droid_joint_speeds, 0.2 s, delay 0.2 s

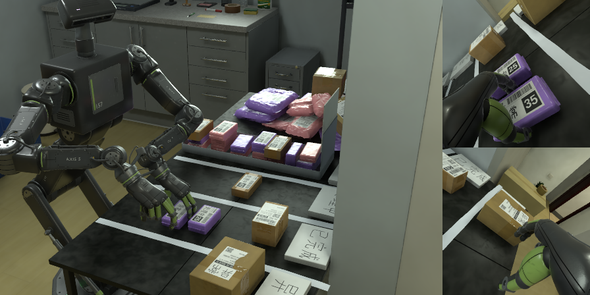R joints 68 65 -73 99 58 -53 36, 560 -327 185, 8 1 -100, 99 9 8, 84, tips 15 -3 125, 23 96 125, 6 96 125, -10 40 66, -21 39 59. L joints 51 5 -89 92 10 -90 93, 440 -68 24, 7 1 -100, -99 -9 -7, 71, tips 15 -5 124, 23 -90 125, 6 -90 125, -10 -42 56, -22 -42 51. Torso joints 414. Base. Camera 1408 -1339 1073, -47 76 -45, 85 52 -2

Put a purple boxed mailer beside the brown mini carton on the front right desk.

[0.00, 0.00, 0.00, 0.00, 0.00, -0.01, 0.00, 0.13, 0.000, 0.000, 0.000, 0.000, 0.000, 0.000, 0.000, 0.000, 0.000, 0.000, 0.000, 0.000, 0.000, 0.000, 0.000, 0.13, 0.63, 0.17, 0.68, 0.19, -0.09, -0.14, 0.11, 0.000, -0.007, 0.001, 0.000, 0.018, 0.001, 0.000, 0.019, 0.001, 0.000, -0.001, 0.012, 0.003, 0.005, 0.019, -0.001, 0.000, 0.000, 0.00]
